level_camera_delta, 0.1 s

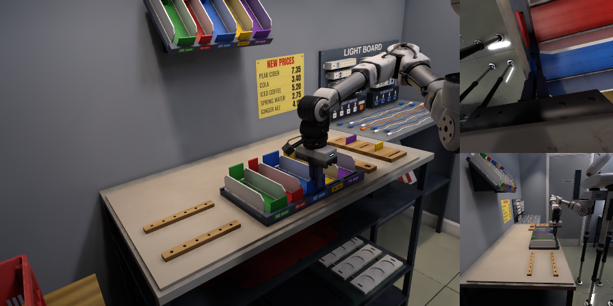R 214 415 787, 6 100 5, -55 -1 83, 4. Base. Camera 484, -3 36 93, 100 9 0

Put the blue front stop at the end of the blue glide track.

R498502499499500503496
